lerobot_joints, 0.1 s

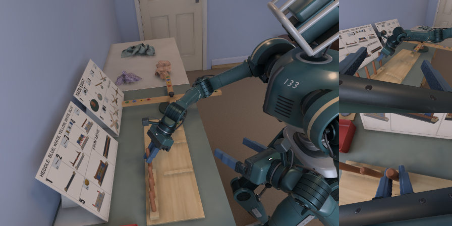R joints 62 16 -66 87 -143 71 40, 597 6 113, 58 25 -77, 40 -92 0, 14. L joints -6 29 36 142 -76 71 -43, 337 208 309, 54 -84 -7, -82 -51 -25, 110. Torso joints 380. Base. Camera 519 696 786, -3 -82 -57, -99 9 -8
{"right_j1.pos": 61.8, "right_j2.pos": 16.1, "right_j3.pos": -66.0, "right_j4.pos": 86.8, "right_j5.pos": -143.1, "right_j6.pos": 71.2, "right_j7.pos": 39.8, "right_grip.pos": 13, "left_j1.pos": -6.4, "left_j2.pos": 28.7, "left_j3.pos": 35.8, "left_j4.pos": 142.4, "left_j5.pos": -75.7, "left_j6.pos": 71.5, "left_j7.pos": -43.2, "left_grip.pos": 100, "t1.pos": 380.4, "forward.pos": 0.0, "left.pos": 0.0, "turn_left.pos": 0.0}

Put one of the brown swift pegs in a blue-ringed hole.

{"right_j1.pos": 64.1, "right_j2.pos": 20.0, "right_j3.pos": -63.2, "right_j4.pos": 90.1, "right_j5.pos": -140.1, "right_j6.pos": 74.9, "right_j7.pos": 39.5, "right_grip.pos": 0, "left_j1.pos": -6.3, "left_j2.pos": 28.7, "left_j3.pos": 35.7, "left_j4.pos": 142.4, "left_j5.pos": -75.8, "left_j6.pos": 71.4, "left_j7.pos": -43.1, "left_grip.pos": 100, "t1.pos": 380.3, "forward.pos": 0.0, "left.pos": -0.1, "turn_left.pos": 0.0}
